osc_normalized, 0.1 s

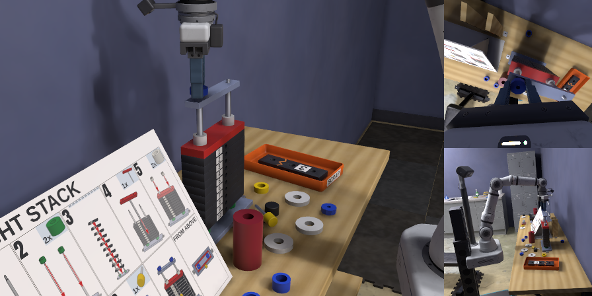R 566 -29 1135, 0 0 -100, 16 -99 0, 32. Camera 347 801 1378, 19 -90 -39, -98 -21 0

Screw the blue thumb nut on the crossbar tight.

[0.000, 0.000, 0.000, -0.001, 0.000, 0.012, 0.23]
